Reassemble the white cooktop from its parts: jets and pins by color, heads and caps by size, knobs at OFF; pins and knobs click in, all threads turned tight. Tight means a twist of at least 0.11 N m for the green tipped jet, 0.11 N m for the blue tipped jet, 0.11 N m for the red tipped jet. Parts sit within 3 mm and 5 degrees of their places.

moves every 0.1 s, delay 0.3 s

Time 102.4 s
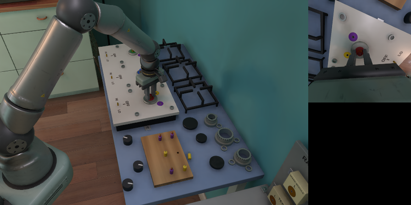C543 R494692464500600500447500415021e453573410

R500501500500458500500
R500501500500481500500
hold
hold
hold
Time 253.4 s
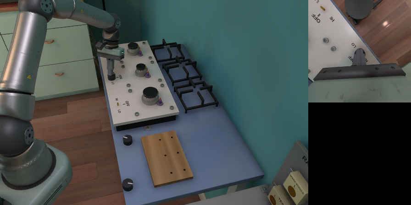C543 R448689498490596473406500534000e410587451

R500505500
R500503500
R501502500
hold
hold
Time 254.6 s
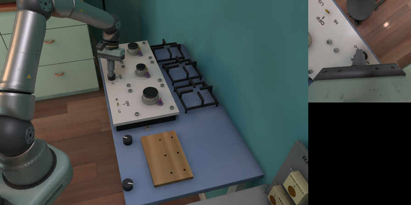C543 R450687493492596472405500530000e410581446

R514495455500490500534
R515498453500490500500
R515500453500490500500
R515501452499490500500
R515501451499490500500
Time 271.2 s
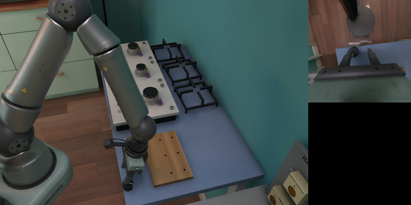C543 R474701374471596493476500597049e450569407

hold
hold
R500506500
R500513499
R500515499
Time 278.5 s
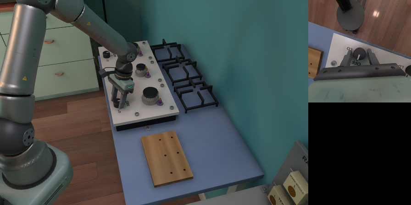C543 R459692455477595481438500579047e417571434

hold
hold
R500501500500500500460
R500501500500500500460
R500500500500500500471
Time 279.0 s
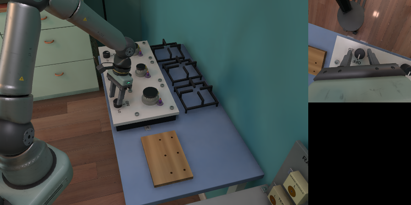C543 R458687454477595481438500579047e416569432

hold
R500500500
R500503500
R500506500
hold
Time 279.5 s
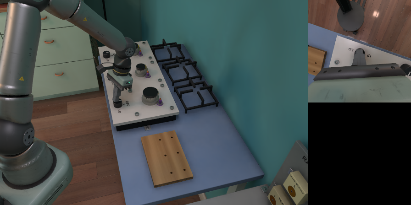C543 R458687454477595481438500579000e416569432

R500503499
hold
hold
R500506500
R500509500
R500513499
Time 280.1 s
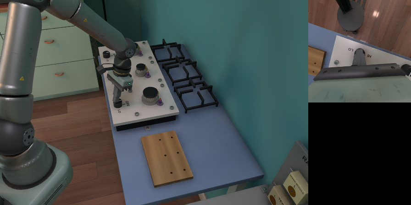C543 R458688454477596482438500579000e416569432

R500515499
R500515499
R500514499
R500509499
R500504499
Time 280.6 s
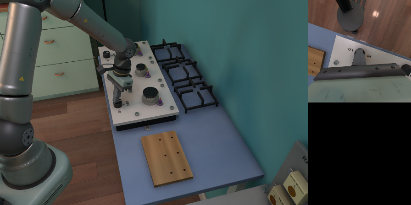C543 R458689454477596482438500579000e417569432

R500503499
R500502499
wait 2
R502499503500502500500
R505495507501505499500
R509489514502509498500
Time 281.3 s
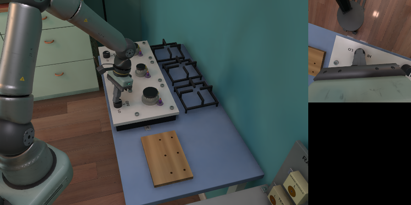C543 R458688454477596482438500579000e416569432

R512483521504513497500
R515479527505517496500
R517476531505520497500
R520479535506521497500e500503504
R522485537507523498530
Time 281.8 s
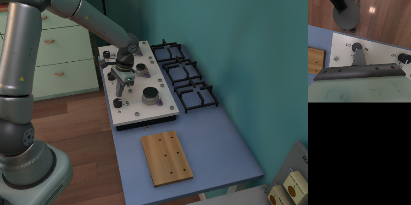C543 R464681464478597491456498590000e416568431

R523491540507525499500
R525496543508528500500
R526502546509529501500
R528506548510530503500
R529507549511530505500
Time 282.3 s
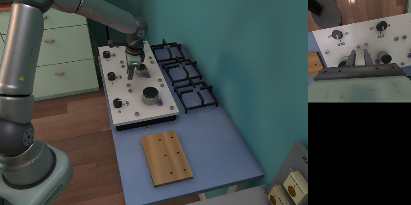C543 R475674483482598510495489599030e419573435

R528507549511530506500e517525517
R528507548512529508500e517527516
R528507549512529509500
R529506548512528511500
R528506548513527512500
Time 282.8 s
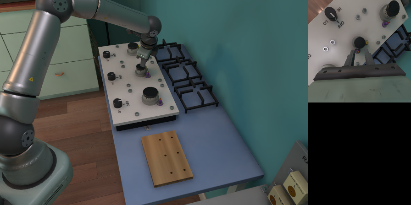C543 R492677512488591540556473578030e429586445

R528509546512525513500
R526510544512523514500
R524513541512521514500
R522516537511519514500
R521519533510516513500
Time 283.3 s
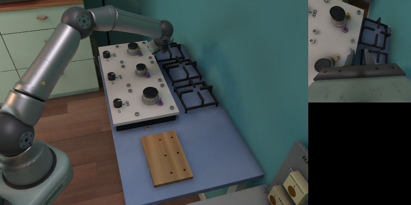C543 R506680536493579561589477539030e443605450

R518519529509514511500
R513514521507510508500
R508509513505506505500
R504505505
R501502501
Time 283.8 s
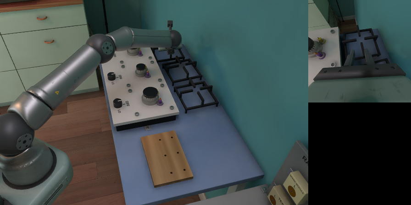C543 R517689554497565576600497507030e455629450

R500500501500500500500
hold
hold
R500506499
R501512500
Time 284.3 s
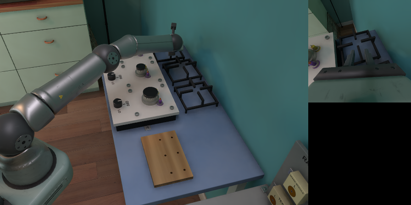C543 R519690556498562578600500503030e456633450

R501513500
R501511500
R501506500
hold
hold
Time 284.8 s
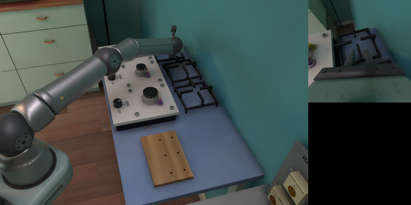C543 R519695556498562578600500503030e457637449

R500500500500501500470
hold
hold
R501501499500500500500
hold
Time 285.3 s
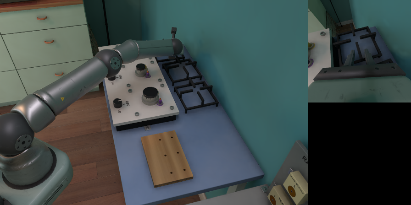C543 R519696556498562578600500502013e457637450

hold
R500496500
R500490500
R500475500
R500461501
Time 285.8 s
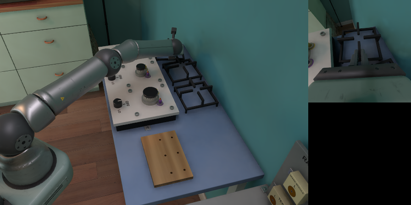C543 R519696556498563578600500502008e457637450

R498457500e493474502
R496460499
R490465497501498500500
R483471494501497500500
R473480492502496500500
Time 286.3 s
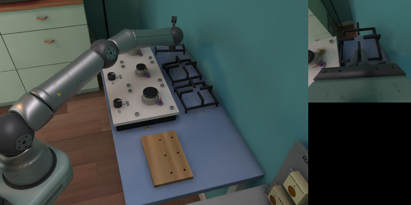C543 R517676555498563577600500503008e453625450

R464486489501495500500
R458491486501494500500
R454495485501493501500
R453497484501493501500e475466494
R454499484501493500500
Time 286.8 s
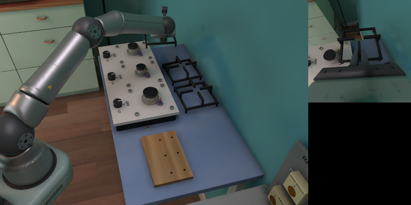C543 R502669550492563577599499511008e442602449

R460504486501494500500
R468510488501495501500
R477516492
R486519495501498500500
R494517497
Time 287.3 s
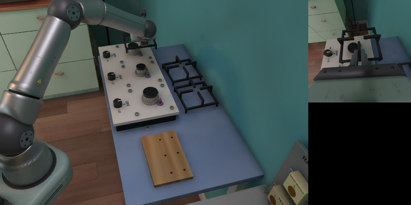C543 R478671542482563575597500523008e431588446

R498511499502500501500
R500504500502500501500
hold
R500498500502500500500
hold
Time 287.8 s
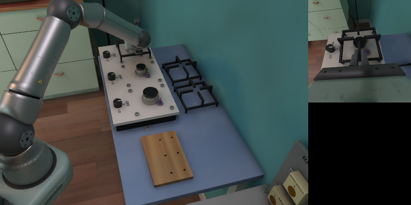C543 R474679541481563575597500525008e431590447

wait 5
R500498500
hold
hold
R500500499502500501500
R501501499
R501502499
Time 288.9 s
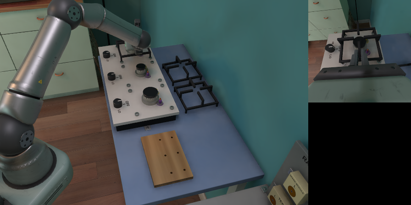C543 R474679541481563575597500525008e431590447

R500503500502500500500
R499504500
R500503500
hold
hold
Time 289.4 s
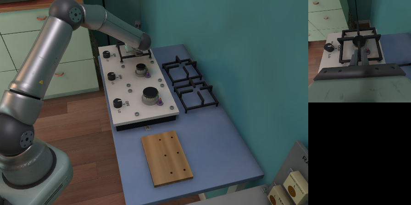C543 R474681541481562576597500525008e432591447

R500501500500500500510
hold
hold
hold
R500495500
R500487500
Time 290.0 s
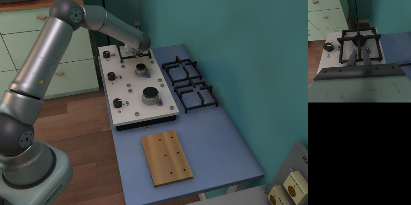C543 R474681541481562576597500525018e432591447

R501478499500499499500
R503472499499498497500e490488494
R507473499498497493503
R511482497497495488500
R517493495495492483500
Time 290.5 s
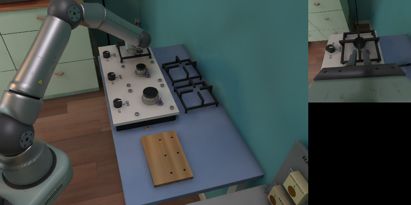C543 R475672541481563576597498526018e430587445

R522504494493488479500
R525512493492486477500
R527514492491485475500
R527515492490484475500
R527515493489483476500
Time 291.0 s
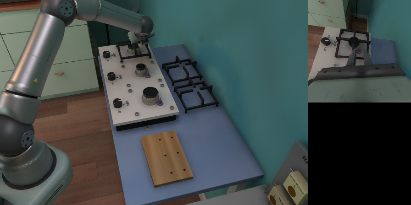C543 R484669538490574567587474542021e428588446

R528515492488482477500
R527514491488481477500e499518512
R528515491487481478500
R527514492485482480500
R528514492484481481500
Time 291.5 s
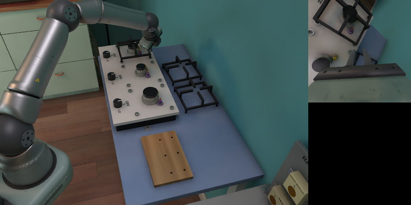C543 R501678533510587548544453577021e428596452

R527514492484480481500
R527513491483481482500
R526512491483482484500
R524511493484484487500
R520509494486486490500
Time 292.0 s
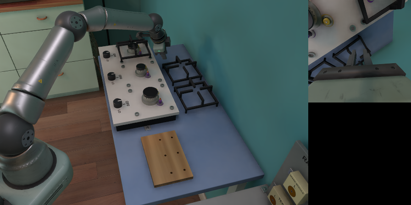C543 R514686529527592529500470595021e431609457

R514507495490490492500
R508504497494494495500
R504502499497497497500
R502501499499499499500
R500500500
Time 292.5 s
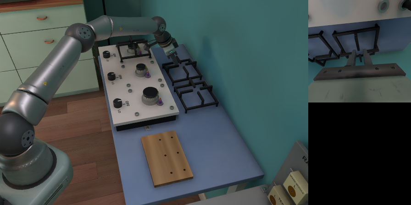C543 R525690525541590514470499595021e435619459

hold
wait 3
R500501500
hold
hold
hold
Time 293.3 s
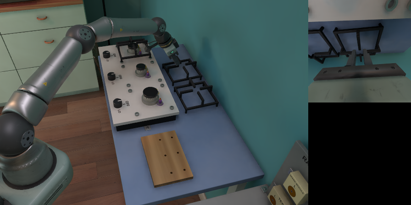C543 R526691525542590514469500595021e435619459

R501506500
R501512501
R501513501
R500511500
hold
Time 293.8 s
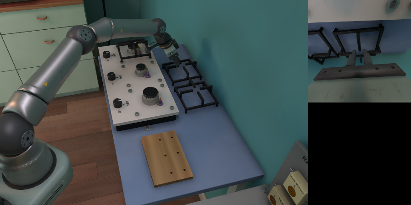C543 R526694525541590513469500595021e435621459

R500502500
hold
R500500500500500500479
hold
hold
hold
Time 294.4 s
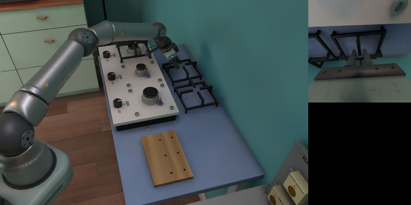C543 R526697525541590514469500595021e435622460

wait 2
R500496500
R500491500499499500500
R496475498499495501500
R492460496499491501500
R489452494498490501500e489465493
R489455494498490501500e489468492
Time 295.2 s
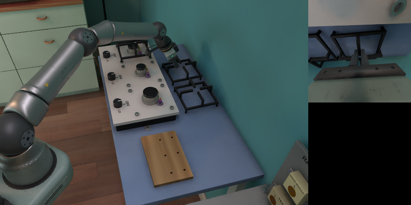C543 R526695525540591513468501595008e436619459

R489457494499489501500e492468491
R487459493499487502500
R484465491498484502500
R481472489498480502500
R476478487499476502500
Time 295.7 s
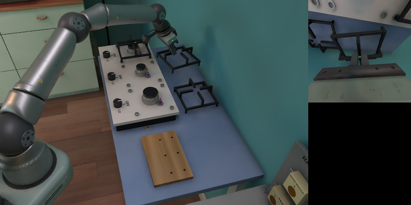C543 R519669521532593519446502584008e431601453

R473483485499472502500
R471488484500470502500
R470490483502469502500
R471492483503470501500
R472496484504471500500
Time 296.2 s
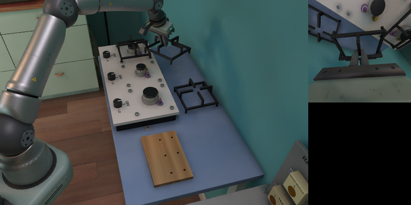C543 R507659515517595527415501553008e428582441

R475504486504474500500
R480512488505479500500e503491486
R484523491505484500500
R487530492504487499500
R490533493503489499500
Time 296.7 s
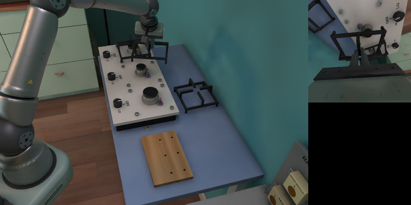C543 R491659506498593537400498500008e429571429

R491533494503491500500
R493524496502493500500
R496514497502496500500
R498505499
hold
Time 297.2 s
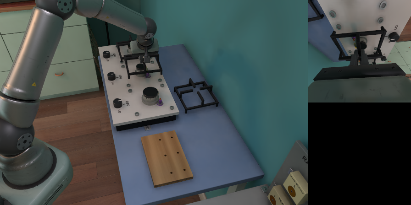C543 R485676503490591541403499477008e435573428

hold
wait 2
R500499499
R500500499
R500502500
R500503500
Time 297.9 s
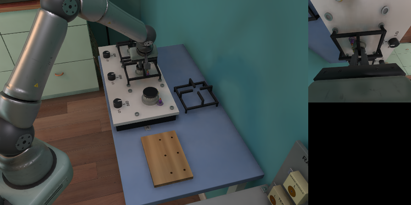C543 R484679503489590542403500475008e436574428

R500503500
R500502499
R500501500
hold
hold
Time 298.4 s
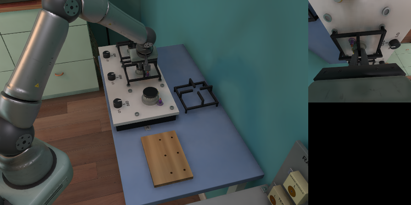C543 R484681503489590542403500475008e437575429

R500500499500500500510
hold
hold
hold
R500499500
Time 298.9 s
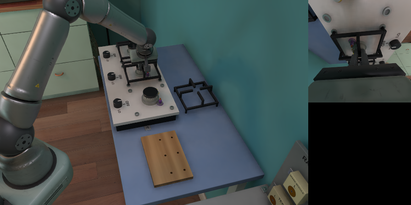C543 R484682503489590542403500475018e437575429

R500492500
R500483500
R503475498499500500500
R507472497498499500503
R514479494497499499500
R522489490496500498500
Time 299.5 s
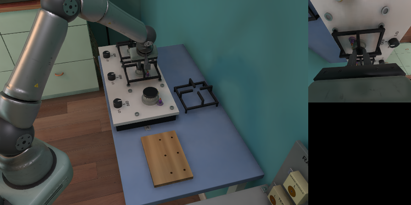C543 R485675502489590542403500475018e435572427

R531501486494500498500
R538511484493499498500e516518512
R543517482492499498500
R544519480491500497500
R545520480491500497500
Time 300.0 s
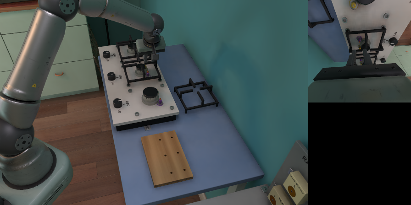C543 R497670497491594534403500474021e439575428

R545520481491499497500
R545520480491499497500
R544519480492499498500
R543519481492500498500
R540518482492500497500
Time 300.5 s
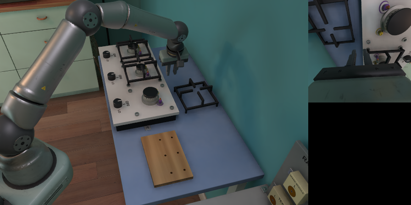C543 R522681486495598517404500473021e453592433

R534515485493499497500
R527511488495499498500
R518508492497500499500
R510504495498500499500
R504502498
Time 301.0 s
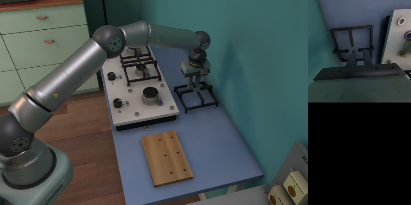C543 R543690476499600503404500471021e467611433

hold
hold
hold
R501506501
R501512501500501500500
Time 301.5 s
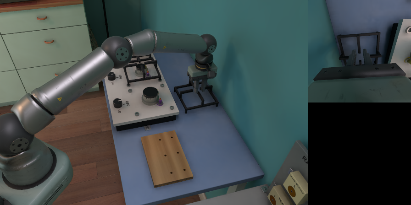C543 R547692474500600500404500471021e469615432

R501513500
R500510500
R500506500
hold
hold
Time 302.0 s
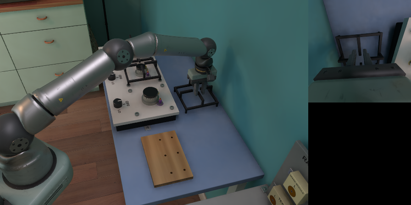C543 R547697474500600500404500472021e469617433

R500500500500500500479
hold
hold
hold
hold
hold
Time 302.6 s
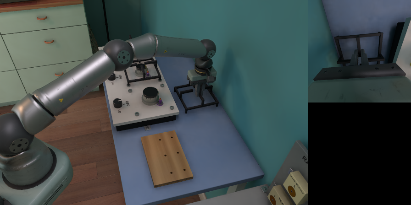C543 R547698474500600500404500472008e470618433

R500497500
R499491500e496495502
R493476498e489479503
R486462496e483463501
R482455495
R481459494
R477465492500501500500
R472470490
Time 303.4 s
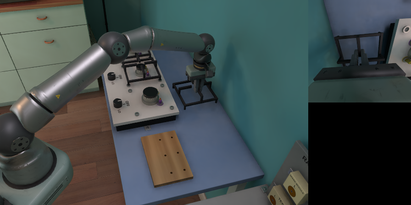C543 R543686473500600500404500472008e463605434

R465478489
R459485487
R454491485501501501500
R453495485
R456502485500501501500
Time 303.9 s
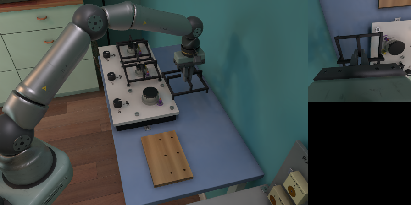C543 R527671467501600499404500473008e447582430

R460508487e474482493
R466515489500501500500
R473518491
R482515494
R490510497
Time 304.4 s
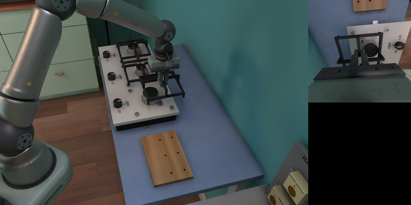C543 R503673460500600500403500474008e431569426

R495504499
R499500500
R500498500
hold
hold
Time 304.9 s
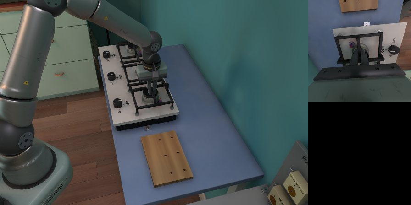C543 R496680457500600499403500475008e429568426

R499500500501500500500
R499502500
R499503500
R500503500501500501500
R500502500
R500502500
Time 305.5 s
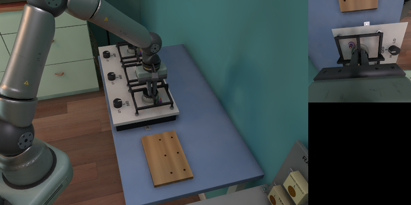C543 R496681457500600500403500475008e430569426

hold
R500499500
hold
hold
R500501500500500500510
hold
